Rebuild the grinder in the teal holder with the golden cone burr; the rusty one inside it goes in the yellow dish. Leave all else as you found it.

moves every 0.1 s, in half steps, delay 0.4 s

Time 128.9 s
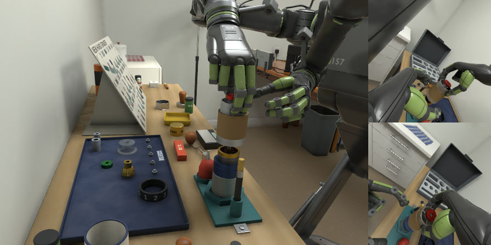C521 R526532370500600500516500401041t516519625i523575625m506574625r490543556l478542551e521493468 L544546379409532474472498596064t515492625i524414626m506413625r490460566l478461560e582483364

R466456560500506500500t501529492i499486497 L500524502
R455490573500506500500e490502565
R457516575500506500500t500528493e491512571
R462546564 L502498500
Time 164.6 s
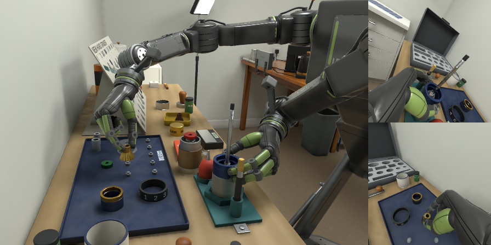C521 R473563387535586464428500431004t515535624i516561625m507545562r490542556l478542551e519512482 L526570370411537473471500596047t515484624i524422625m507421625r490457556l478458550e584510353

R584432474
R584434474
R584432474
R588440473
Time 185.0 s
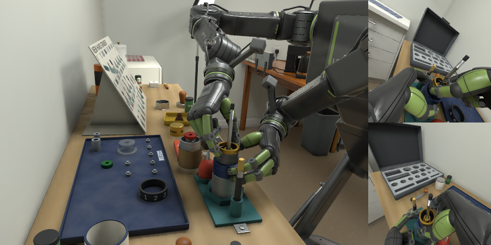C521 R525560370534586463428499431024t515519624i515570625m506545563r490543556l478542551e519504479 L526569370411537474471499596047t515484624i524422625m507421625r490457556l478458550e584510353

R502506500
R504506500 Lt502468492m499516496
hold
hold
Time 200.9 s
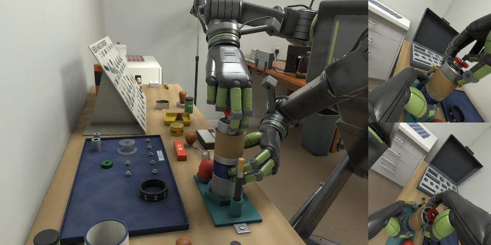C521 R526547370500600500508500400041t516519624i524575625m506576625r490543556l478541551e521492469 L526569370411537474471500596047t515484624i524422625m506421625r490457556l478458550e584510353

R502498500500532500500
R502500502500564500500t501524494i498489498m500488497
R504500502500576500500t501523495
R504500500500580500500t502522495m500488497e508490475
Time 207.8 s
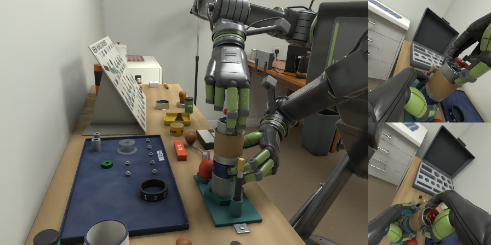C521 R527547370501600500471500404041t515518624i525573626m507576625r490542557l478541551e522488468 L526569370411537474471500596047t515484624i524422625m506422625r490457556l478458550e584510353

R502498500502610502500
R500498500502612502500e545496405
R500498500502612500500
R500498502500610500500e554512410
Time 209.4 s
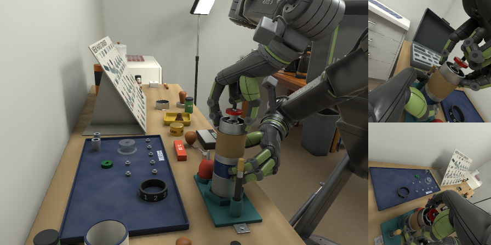C521 R526547369500600500425500566042t516517625i525573626m506576625r490543556l478541551e542494428 L527569370411537474471500596047t515484624i524422625m506422625r490457556l478458550e584510353

R502496502500398500500i499504500l501498505
R502496502500396500500t499500500i499500500r500500506e448506583
R502498502500396500500
R502498502500396500500i500499500r500500504l500500502
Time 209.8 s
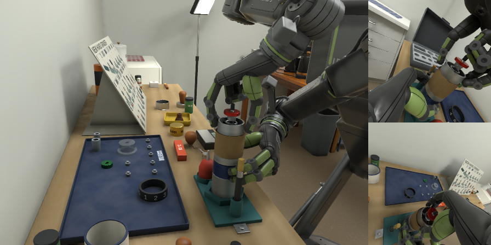C521 R526547369500600500403500524056t516512625i525582626m506582625r490541558l478540553e535490438 L526569370411537474471499596047t515484624i524422625m506422625r490457556l478458550e584510353

R502498502500396500500t500501500i500499500
R502498502500398500500l500500502e475520571
R502500502500404500500r500500501
R502498502500410498500
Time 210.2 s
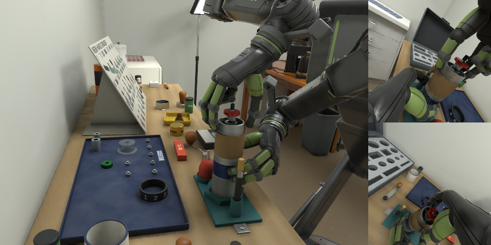C521 R526547369500600501410500457056t515511625i524582626m506582625r490541564l479539557e525492456 L526569370411537473471500596047t515484624i524422625m506422625r490457556l478458550e584510353

R500500500500414498500l501500501
R500498500500416500500
R502500502500416500500
R502498502500414500500e505528469 Le500498500
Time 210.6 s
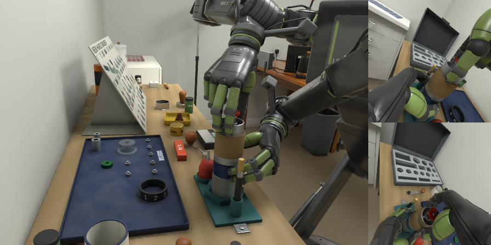C521 R527547370500600501462500407055t515512625i524582626m506582625r490541566l478539559e521497468 L526569370411537474471500596047t515484624i524422625m506422625r490457556l478458550e584510353

R502500500500412500500
R502498500500408500500
R504500502502400500500
R504498502500402500500
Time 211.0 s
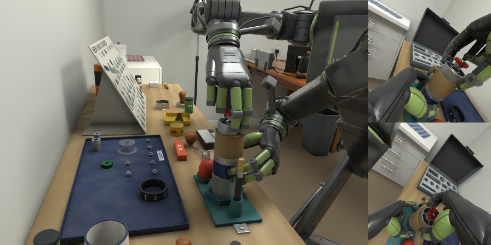C521 R526547370501600500524500403055t515512625i524582626m506582625r490541566l479539560e520504466 L526569370411537474471500596047t515484624i524422625m506422625r490457556l478458550e584510353

R504498500500412500500 Lt503468492i498516497
R502498502500426502500
R502496502500456502500e542474438
R502496502500484502500
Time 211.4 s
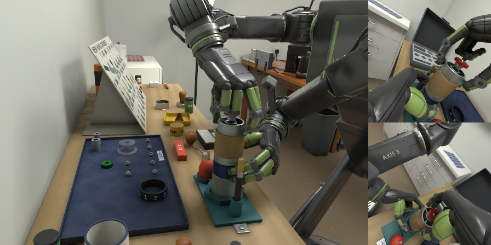C521 R526547370501600500581499441055t515512625i524582626m506582625r490541566l479539560e526508449 L526569370411537473471500596047t515484624i524422625m506422625r490457556l478458550e584510353

hold
hold
hold
hold
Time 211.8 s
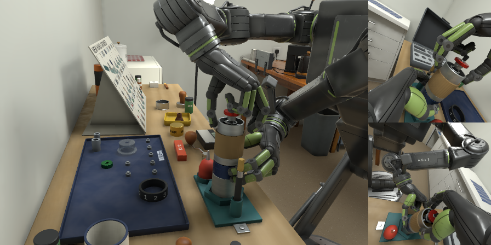C521 R526547370501600500598499480055t515512625i524582626m506582625r490541566l479539560e534504436 L526570370411537474471500596047t515484624i524422625m506422625r490457556l478458550e583510353

R502500502
R502500504
hold
hold
Rt500501500i500499500m500499500
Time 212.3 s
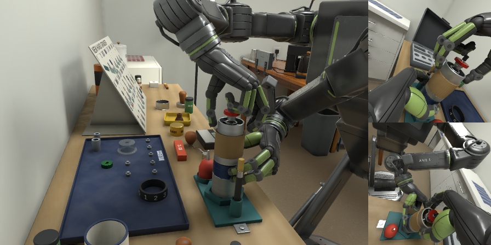C521 R526547370501600500598499481055t515512625i524582626m506582625r490541566l479539560e534504436 L526569370411537474471500596047t515484624i524422625m506422625r490457556l478458550e584510353

Rt500506500i500493500m500493500
Rt500506499i500497499m500497499r500500499l500500499
Rt500504500i500495500m500495500r500499500l500501500
Rt500499500i500495500m500495500l500500501
Rl500500501
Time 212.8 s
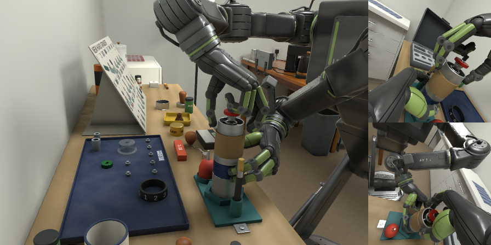C521 R526547370500600500598499481054t515513625i524581626m506581625r490541566l479539560e534504437 L526569370411537473471500596047t515484624i524422625m506422625r490457556l478458550e584510353

Rt500505499i500499499m500499499
Rt501515498i499497499m500497499r500501498l500500498
Rt501522496i499493499m500493498r500500497l501500497
R502498502500520500500i499492499m500491498r500500497
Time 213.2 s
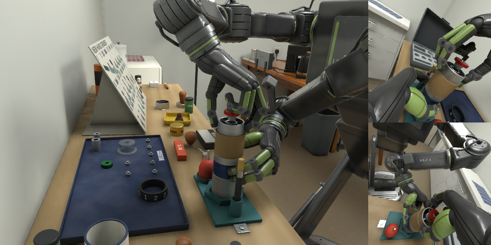C521 R526547370501600500598499481045t515514625i524573626m506575626r490540566l479539560e534504437 L526569370411537474471500596047t515484624i524422625m506422625r490457556l478458550e584510353

R504498502500554502500t501520496i499490498m500489497r500500497l501501497
R502500502500576502500r500500497
R502500502498592500500r500500497l500500498e451506599 Lt501468491m500515496
R502500500498602500500t502521496r500500497l500500498
R502498500498600500500e474468587
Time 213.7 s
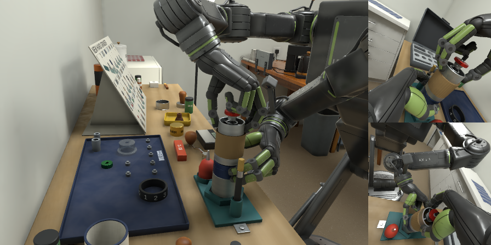C521 R526547370500600500593500463041t515518624i524573625m506576625r490540563l479539557e529505444 L527569370411537474471500596047t515484624i524422625m506422625r490457556l478458550e584510353

R502498500498592500500r500501497l500501498
R502498500498584500500e496446543
R500498500500580500500
R500498500500578500500r500501499l500501498
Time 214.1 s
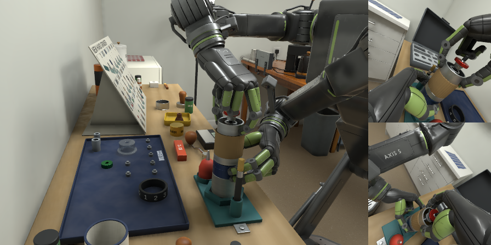C521 R526547370500600500555500416041t515518624i524573625m506575625r490540559l479540554e521503464 L526569370411537474471500596047t514484624i524422625m506422625r490457556l478458550e583510353

R500498500500578502500
R500500500500582502500e506490479
R500498500500586502500r499501499e503520468
R498498500500594500500
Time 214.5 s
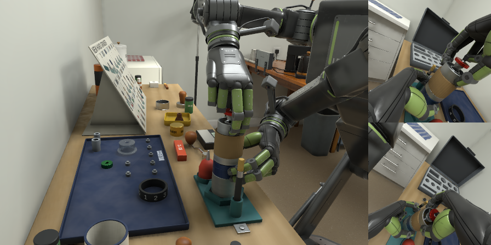C521 R527547370501600500489500401041t515519624i524573625m506576625r490541557l478541552e521491469 L526569370411537474471500596047t514484624i524422625m507422625r490457556l478458550e583510353

R500498500502604500500
R500498500502610502500
R500498500502612502500e543488407
R500498502502612502500e553488404
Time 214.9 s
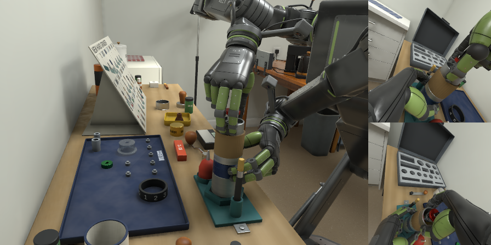C521 R527547370501600499440500420041t515519624i524573625m506576625r490542556l478542551e523491463 L526569370411537474471500596047t514484624i524422625m507422625r490457556l478458550e583510353

R500498502502610502500
R502498502500610500500
R502498504500606500500
R502498504500572500500
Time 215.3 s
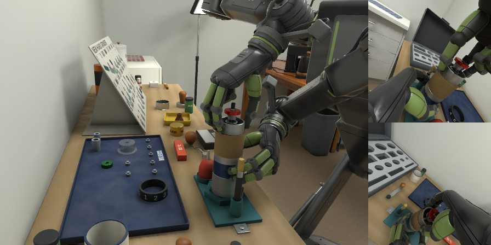C521 R526547369501600499401501488041t516519624i524573625m506576625r490542556l478542551e532488444 L526569370411537474471500596047t514484624i524422625m507422625r490457556l478458550e583510353

R502498504500530500500 Lt503468492
hold
hold
R502498502500496500500t500517497i499492499m499490498r500501500
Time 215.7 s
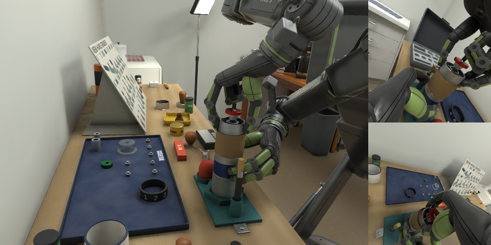C521 R526547369500600500421500561041t516519624i524573625m506576625r490542556l478542551e542494429 L527569370411537474471500596047t514484624i524422625m507422625r490457556l478458550e583510353

R500496500500490500500t500507499i500497500m500496499
R500496500500478500500t500499500i500501500m500501500r500499500
R500496502500460500500t500497500i500502500m500503500r500499500
R502496502500432500500t499496500i500504500m500505500
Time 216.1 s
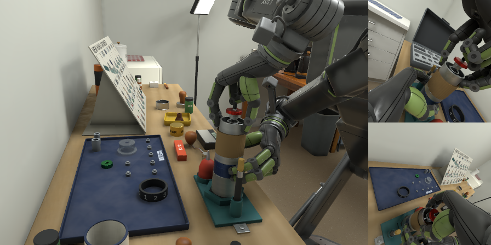C521 R526547370500600500426500567041t516519624i524573625m506576625r490542556l478542551e542494428 L527569370411537474471500596047t515484624i524422625m507422625r490457556l478458550e583510353

R502496502500408500500t498494500i499506500m500505500r500500503l500499503e454478565
R502498502500398500500t498496500i499505500m500502500r500499503
R502498502500396500500t499498500r500499507l501498506e454486581
R502498502500396500500t499500500l501499504
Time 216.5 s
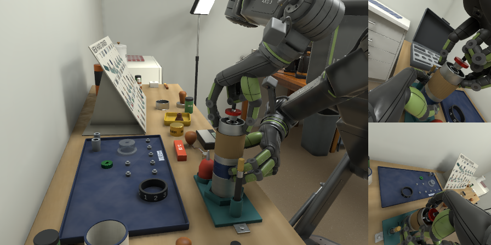C521 R526547369501600500413500549047t517516625i524577625m506578625r490542556l478542551e537492434 L527569370411537473471500596047t515484624i524422625m507422625r490457556l478458550e583510353

R502498502500396500500i500499500r500500504l500500503
R502498502500396500500r500500502l500500502e466518582
R502498502500398500500r500500502
R502498502500406498500e482516558
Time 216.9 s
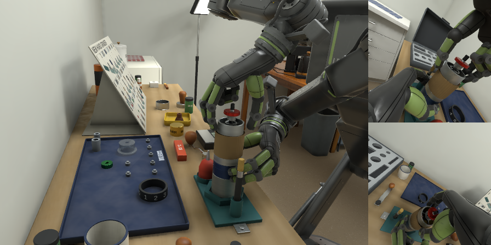C521 R526547369500600501403501475055t515511625i523582625m506581625r490540562l478540556e528489451 L526570370411537474471500596047t515484624i524422625m507422625r490457556l478458550e583510353

R500500502500414498500r500500501l501500501
R500498500500418498500
R500500500500418500500
R500498502500418500500e497534494
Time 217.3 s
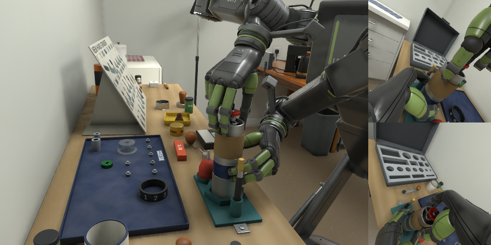C521 R527547370500600501447501415055t515512625i523581625m506581625r490540565l478539558e522492466 L526570370411537473471500596047t515484624i524422625m507422625r490457556l478458550e584510353

R500500502500416500500
R502498500500414500500
R504500502500408500500e516530436 Le500502500
R504498502500402500500
